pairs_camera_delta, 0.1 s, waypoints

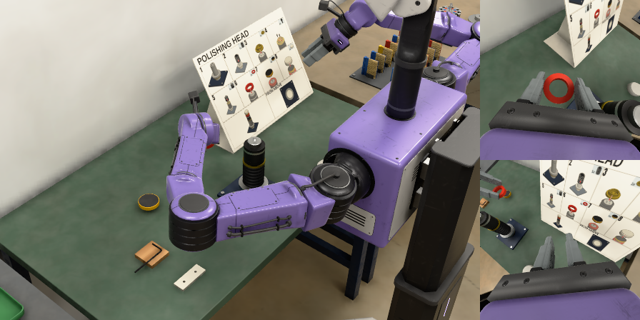R 194 -291 1876, -71 56 42, -3 -63 78, 25. L -95 -64 1738, 3 3 100, 100 4 -3, 58. Base. Camera 1215, 1 -78 -63

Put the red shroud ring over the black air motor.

R: position x=+0 y=+0 z=+0 rotation rx=-0.1 ry=+0.2 rz=-0.1 | L: position x=+62 y=+7 z=-70 rotation rx=-0.4 ry=+12.3 rz=+9.9 grip=-10 | base forward=+0 left=+0 turn_left=+0.0
